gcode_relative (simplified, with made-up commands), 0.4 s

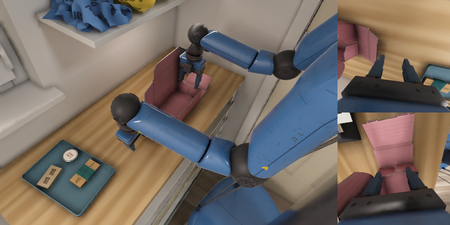R 534 -51 72, 2 1 -100, -97 -24 -2, 65. L 449 311 67, 16 -21 -96, -20 95 -24, 50. Base. Camera 93 560 674, 45 -51 -73, -70 -71 6

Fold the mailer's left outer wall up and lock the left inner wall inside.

T1 G91 G1 X0.0 Y0.0 Z0.0 A0.0 B0.0 C0.0 S66.2
T2 G91 G1 X1.0 Y-3.1 Z-6.6 A-0.5 B0.0 C0.0 S49.8
